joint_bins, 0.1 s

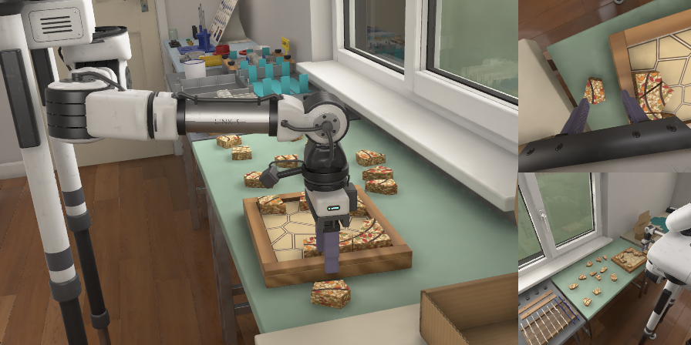R joints 98 96 -95 87 97 -85 -5, 567 -464 70, 0 1 -100, 11 99 1, 57. Torso joints 564. Base. Camera 321 -1262 542, 17 92 -37, 98 -21 -7

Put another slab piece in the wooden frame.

126 126 127 122 127 128 126 133 128 128 128 128
